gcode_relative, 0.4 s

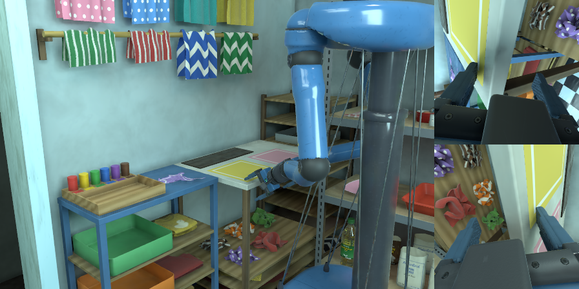R 378 -105 701, 82 0 -57, 57 0 82, 89. L 378 112 701, 82 0 -57, -57 0 -82, 89. Base. Camera -672 1447 1323, 67 -71 -24, -73 -68 -1

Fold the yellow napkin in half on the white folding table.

T1 G91 G1 X-14.3 Y-0.6 Z-0.1 A0.0 B0.0 C0.0 S88.4
T2 G91 G1 X-14.8 Y0.7 Z0.0 A0.0 B0.0 C0.0 S87.8
